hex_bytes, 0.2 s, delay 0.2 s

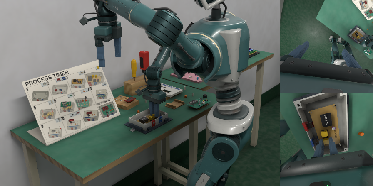R 37 779 1602, -1 100 -1, -71 0 70, 18. L -121 379 1238, 0 100 0, 40 0 92, 110. Base. Camera 818, -2 38 92, 100 4 0

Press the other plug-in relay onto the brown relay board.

80A7FD809800800800FFF800800800800800800000800800800
